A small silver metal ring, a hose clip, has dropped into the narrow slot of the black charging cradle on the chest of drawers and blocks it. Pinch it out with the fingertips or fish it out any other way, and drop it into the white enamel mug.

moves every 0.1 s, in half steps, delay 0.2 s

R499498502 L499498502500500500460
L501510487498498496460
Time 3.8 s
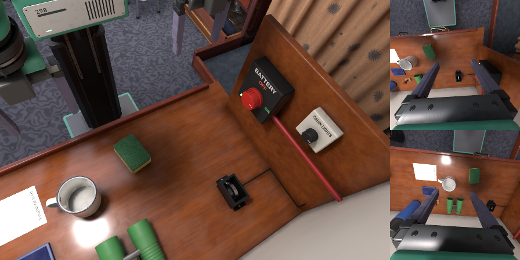C562 R451600302500600500586500551080e381554323 L514599349500600500586500551080e531554418

L507528464492494490460
L513546439487488482460
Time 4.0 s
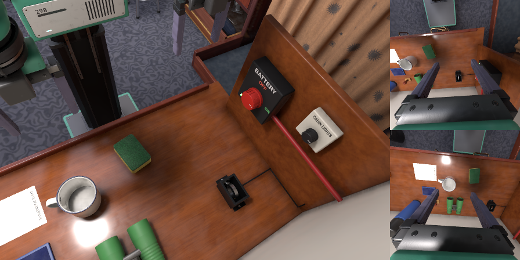C562 R452600302500600500586500551080e381554323 L514599349500600500586500552078e531554418

L517560421483486478472
R497500501 L519570415480484475500
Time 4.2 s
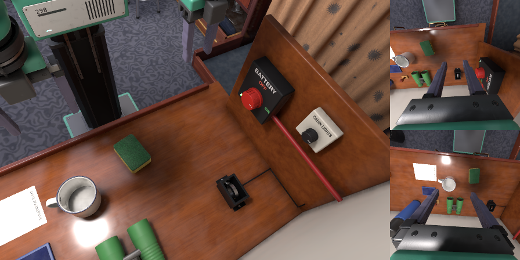C562 R452600302500600500586500551080e381554323 L515603344505600497584498554035e531554416

L519574415476484475500
L520576418473486476500
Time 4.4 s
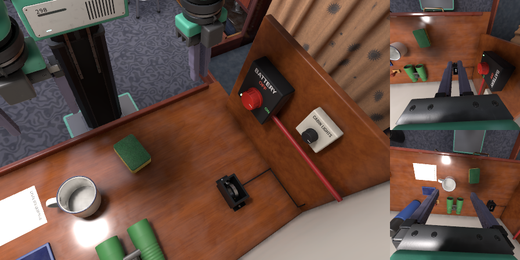C562 R452600302500600500586500551080e381554323 L517610335514599491580494559012e530554411

L521578423470488476500
L525580428468490475500
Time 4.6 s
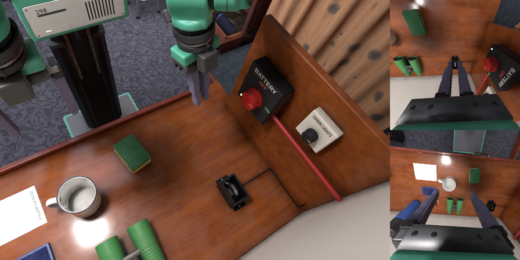C562 R451600301500600500586500551080e381554323 L519618325524596484576492564012e529554405

L530582431467494477500
L538582437466500478500
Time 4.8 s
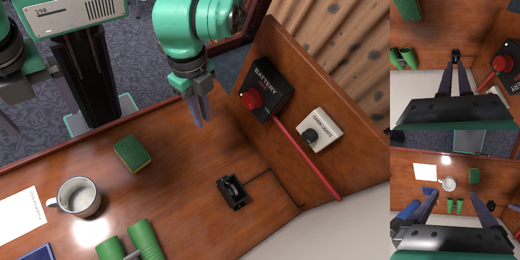C562 R451600301500600500586500551080e381554323 L521625319531593478573492568012e527555399

L550580444467506481500
L563576453469514485500
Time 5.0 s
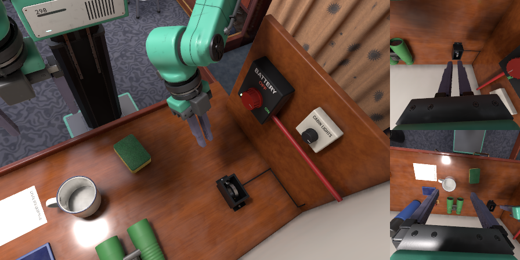C562 R451600302500600500586500551080e381554323 L525636310541585467570494571012e525557393

L572570461474522488500
L570560469480528490500
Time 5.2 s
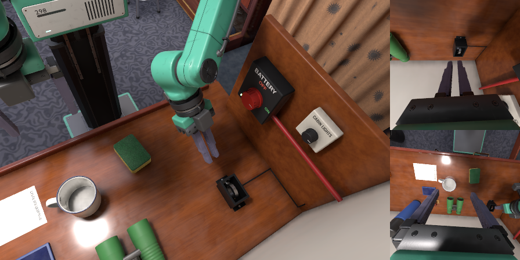C562 R451600301500600500586500551080e381554323 L531645303545578456572497569012e525561389

L558550476485530493500
L544540483492524495500
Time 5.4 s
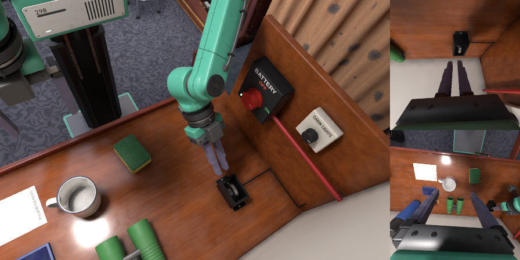C562 R451600301500600500586500551080e381554323 L539652299544572446578499563012e527565388

L531534489495512497500
L519526493498504499500
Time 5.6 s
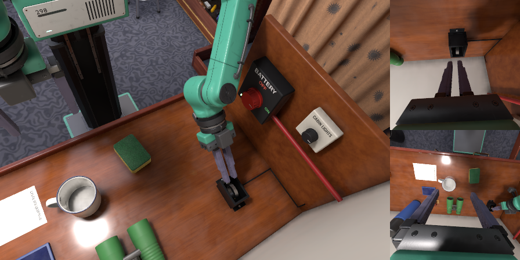C562 R452600302500600500586500551080e381554323 L545658296539568439584500554012e530570389

L508514495
hold
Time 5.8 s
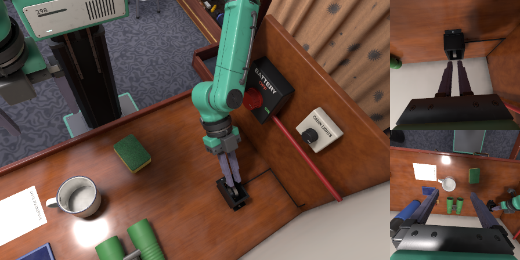C562 R452600302500600500586500551080e381554323 L547661295538568437586500551012e531573388

hold
hold
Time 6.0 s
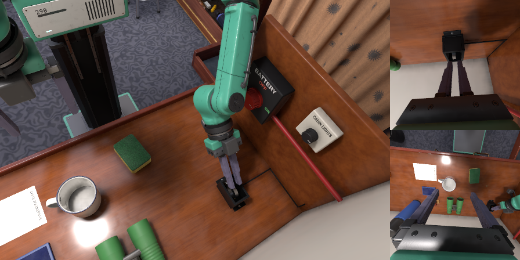C562 R451600301500600500586500551080e381554323 L548663295538568437586500551012e531575387

L499502502
L500506500
L501508498
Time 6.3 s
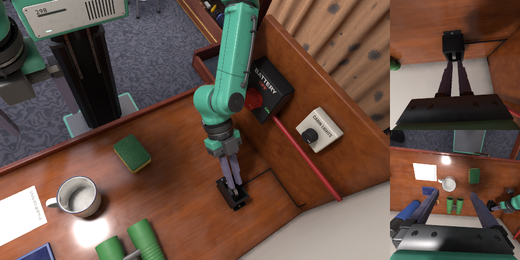C562 R451600302500600500586500551080e381554323 L548663295538567436586500551012e531575387

L501508498
L501508498
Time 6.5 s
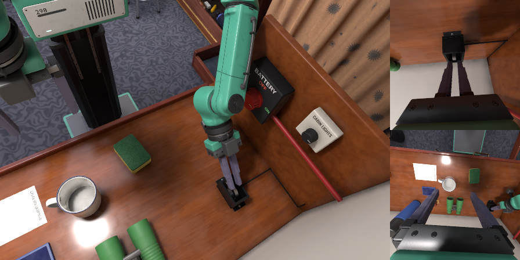C562 R451600302500600500586500551080e381554323 L549664294538568437586500551012e531575387

L501508498
L501510498
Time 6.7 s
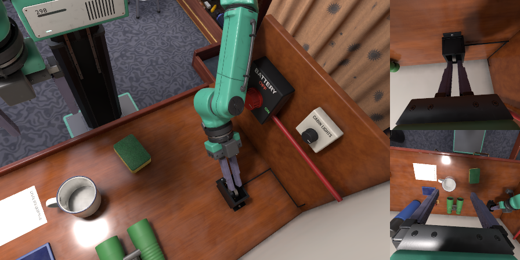C562 R451600301500600500586500551080e381554323 L549665294538568437586500551012e530576386

L501508498498500499500
L501508498
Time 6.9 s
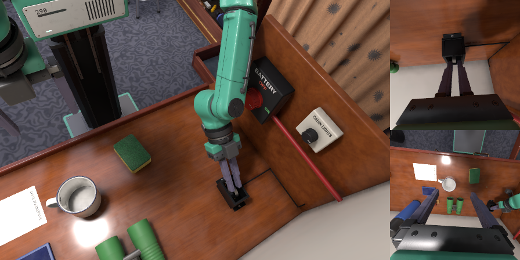C562 R451600302500600500586500551080e381554323 L549666294538568437586500551012e530577386

L500510500
L501508498
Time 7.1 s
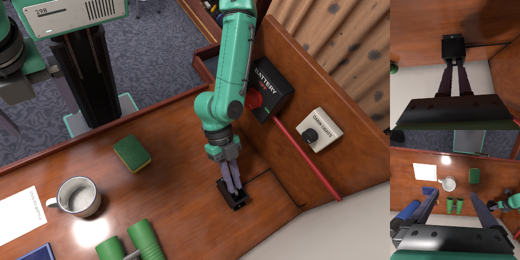C562 R451600302500600500586500551080e381554323 L549667293538567436586500551012e530578385

L501508498
L499508497
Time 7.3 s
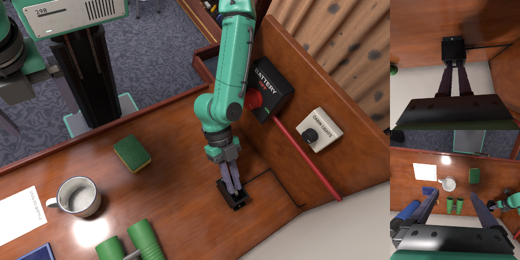C562 R451600302500600500586500551080e381554323 L550668293538567436586500551012e530579385

L499508497500500500488
L500506500
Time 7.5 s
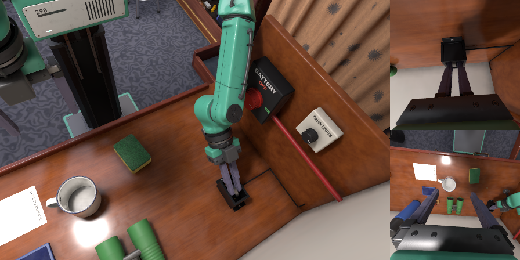C562 R451600302500600500586500551080e381554323 L550670292538567436586500551012e530580384

hold
hold
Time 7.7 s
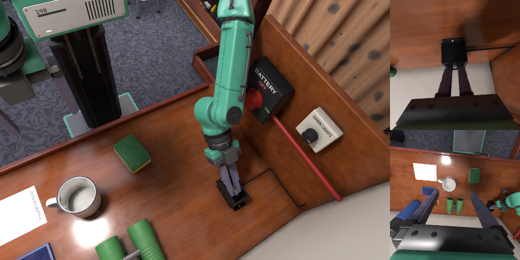C562 R451600302500600500586500551080e381554323 L550670292538567436586500551012e529581383

hold
hold
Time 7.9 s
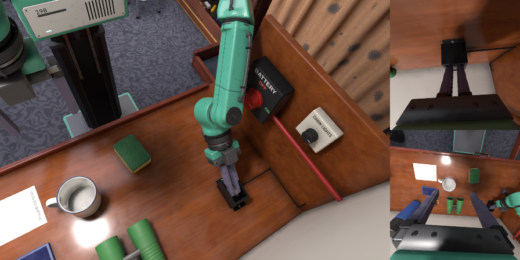C562 R451600302500600500586500551080e381554323 L550671292538567436586500551008e529581383

L499492502
L501474503
R494498501 L500448504
R483498494 L495422504502500501500
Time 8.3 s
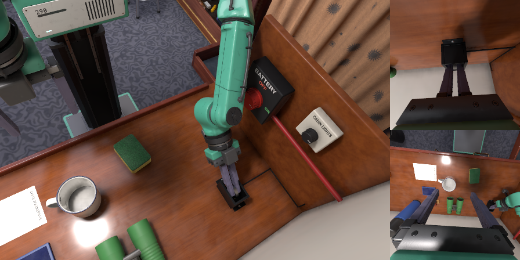C562 R451600302500600500586500551080e381554323 L550670291538567436586500551008e529581383

R469498485 L487408501505502503500
R450498475 L459414497507506504500
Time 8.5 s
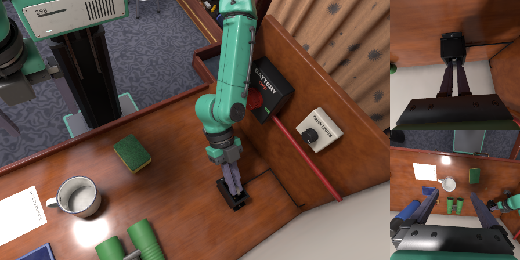C562 R451600301500600500586500551080e381554323 L550665292538567436586500551008e530578385

R438498467 L429430492508508505500
R432500461 L407460490508508505500
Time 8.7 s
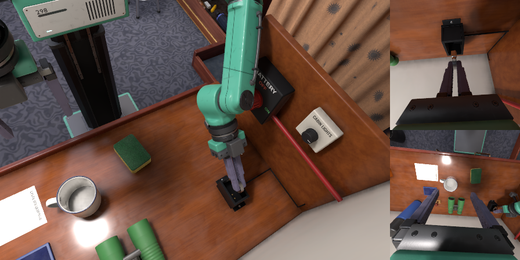C562 R449600300500600500586500551080e378555322 L550658292538568437586500551008e530572388

R432500461 L393486486508508505500
R432500461 L391498485510508504500
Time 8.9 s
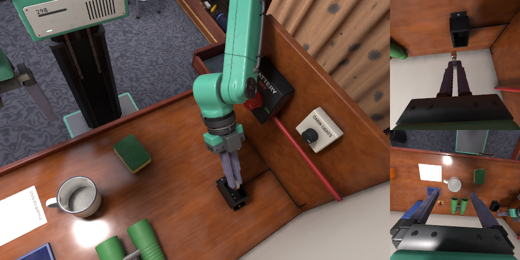C562 R442600296500600500586500551080e374558322 L542648291534571438588500548008e529568389

R434498462 L390502487511508505500
R439498466 L392500488510508506500
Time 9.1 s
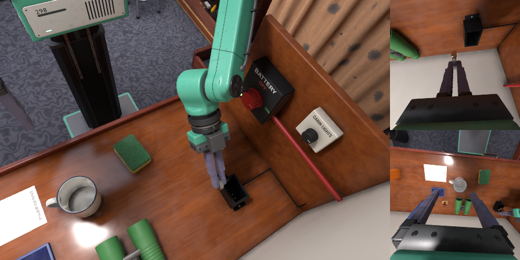C562 R435600292501600500586499551080e369561323 L531646289531573440589500546008e526566387

R445498472 L391500489510510506500
R456498479 L392500490510510504500
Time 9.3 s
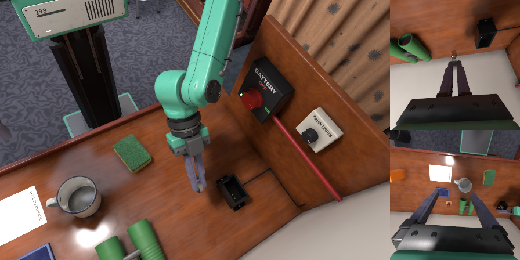C562 R427600287501600500586499551080e366564323 L519647288528576442590500543008e522566382

R469498485 L392500490510508504500
R485498493 L392500490508508505500
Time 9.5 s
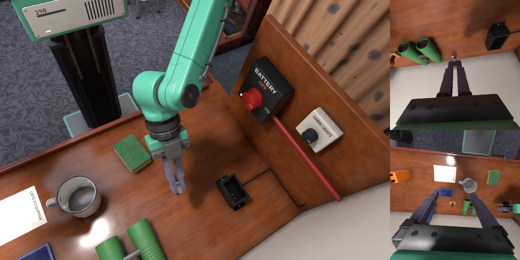C562 R421600283501600500586499551080e363566323 L507647286524579444592500540008e518566378

L391500492510508506500
R502498504 L393498493510508504500
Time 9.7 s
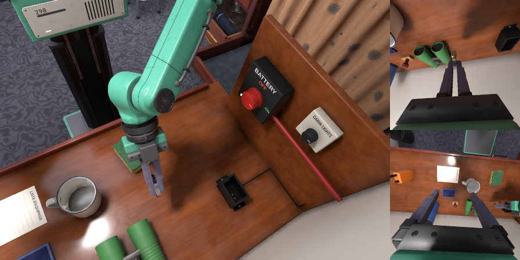C562 R418600282501600500586499551080e362567324 L498647285523581446593500538008e513567374

L393500496510508504500
L398500496510508504500
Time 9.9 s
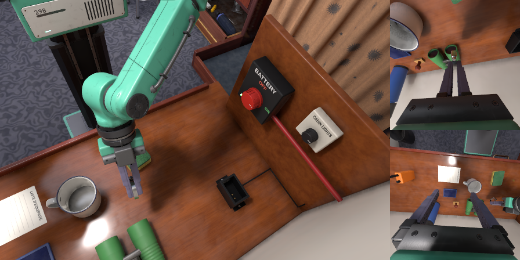C562 R417600281500600500586500551080e362567324 L483647283519584449594500535008e508568370

L407498497508508503500
L425498499505506503500
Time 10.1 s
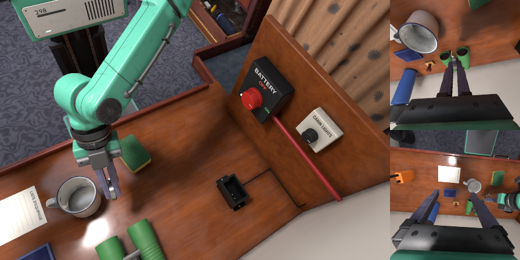C562 R417600281500600500586500551080e362567324 L475647283517586452595500533008e501570366

L445498500503504502500
L469498499
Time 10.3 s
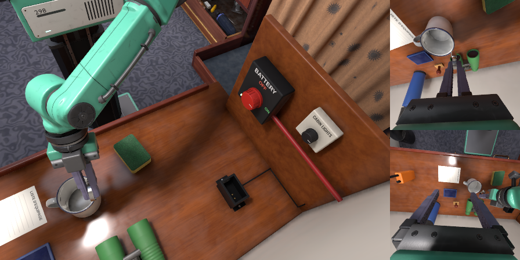C562 R417600281500600500586500551080e362567324 L463647282515588455595499530008e495573363

L487498501
L496498502
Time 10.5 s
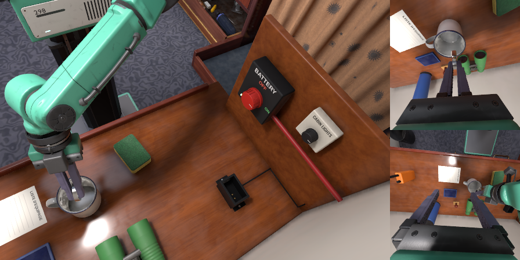C562 R417600281500600500586500551080e362567324 L454647281513589456596500528008e491574362

hold
hold
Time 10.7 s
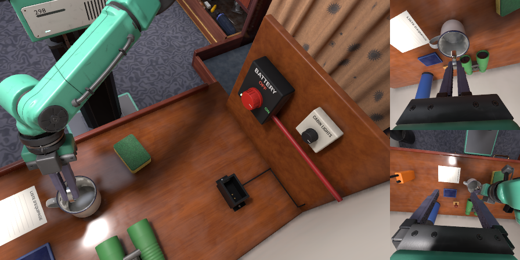C562 R417600281500600500586500551080e362567324 L453647281513589456596500528008e489575362

L500518504
L500542504
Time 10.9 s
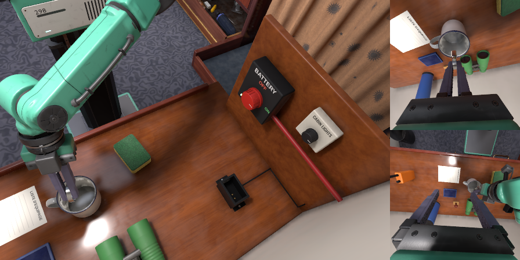C562 R417600281500600500586500551080e362567324 L453647281513589456596500528008e489575362

L501562503e498542492
L501572503e498556489
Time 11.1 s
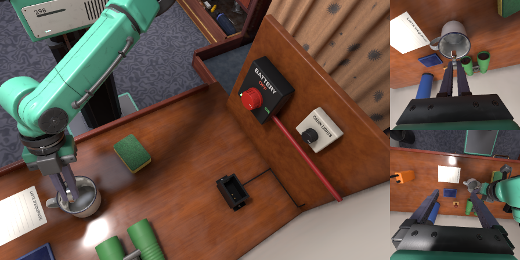C562 R417600281500600500586500551080e362567324 L452650281513589456596500527008e489575362

L501568503e497552493
L501558503499500502500e498544496
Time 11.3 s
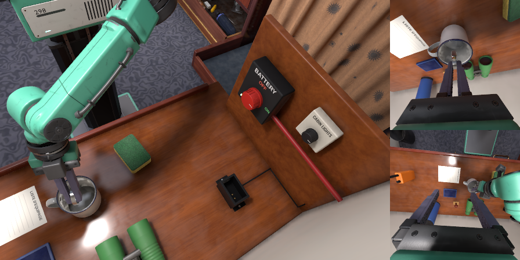C562 R417600281500600500586500551080e362567324 L452656281513589456596500528008e488579361

L501542503e498538496
L500526504e497526498
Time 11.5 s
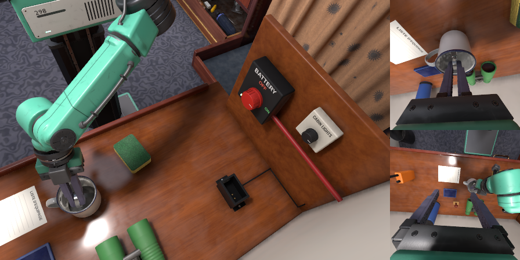C562 R417600281500600500586500551080e362567324 L452665281513589456596500528008e488585360

L501512506e498514499
hold
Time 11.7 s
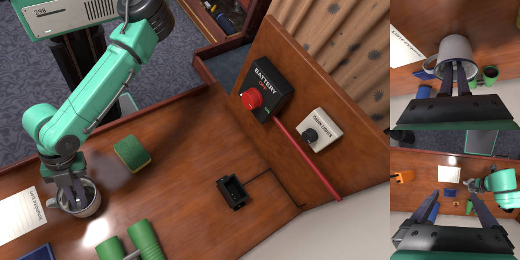C562 R417600281500600500586500551080e362567324 L452670281512589456596501528008e488589359

L501498503
hold
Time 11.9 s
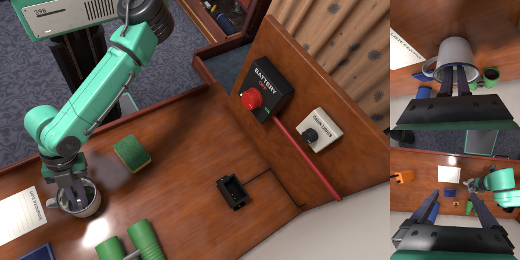C562 R417600281500600500586500551080e362567324 L452671281512589456596501527008e488590359

L501498503500500500510
L501498503500500500509
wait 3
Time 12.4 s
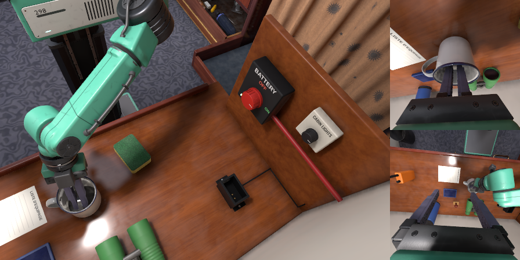C562 R417600281500600500586500551080e362567324 L452671281512589456596500528008e488591359

hold
L502490504
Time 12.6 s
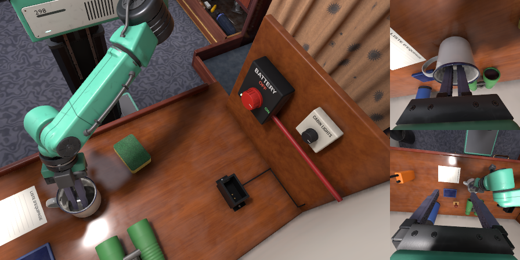C562 R417600281500600500586500551080e362567324 L452671281512589456596501528015e488591359

L502458504
L501422506
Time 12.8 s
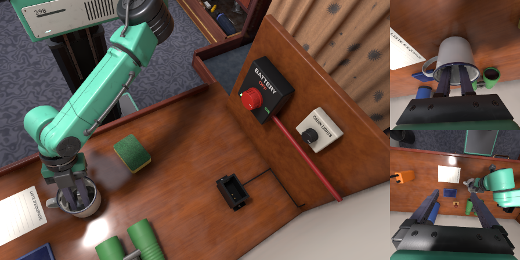C562 R417600281500600500586500551080e362567324 L452671281512589456596501528017e488591359

L499398509
L499390513500500500540
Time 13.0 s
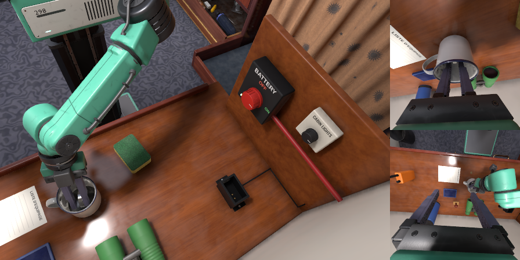C562 R417600281500600500586500551080e362567324 L452667281512589456596501528017e489589360

L495394518500500500540
L496410521500500500540
